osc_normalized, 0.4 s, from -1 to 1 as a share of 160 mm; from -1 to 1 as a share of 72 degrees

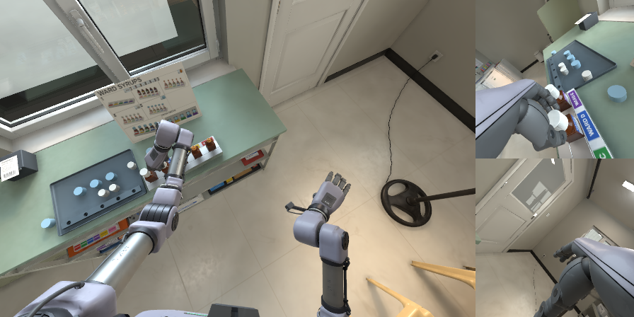R 391 -303 245, 37 -38 -85, 75 -42 52, 96, tips 15 -12 123, 26 105 124, 5 106 125, -16 106 122, -40 102 103. L 465 386 132, 1 0 -100, 69 -72 1, 38, tips 15 -20 124, 23 -73 125, 5 -73 125, -11 -40 66, -27 -38 59. Base. Camera 216 6 916, 36 4 -93, 10 -99 0

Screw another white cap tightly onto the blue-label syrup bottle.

[0.000, 0.000, 0.000, 0.000, 0.000, 0.000, -1.00, 0.000, 0.000, 0.000, 0.000, 0.000, 0.000, 0.000, 0.000, 0.000, 0.000, 0.000, 0.000, 0.000, 0.000, 0.000, 0.003, -0.002, 0.004, 0.004, -0.001, -0.006, 0.26, -0.001, -0.013, 0.000, 0.001, 0.012, 0.000, 0.000, 0.008, 0.001, 0.000, 0.000, 0.000, 0.000, 0.000, 0.000, 0.000, 0.000, 0.000]
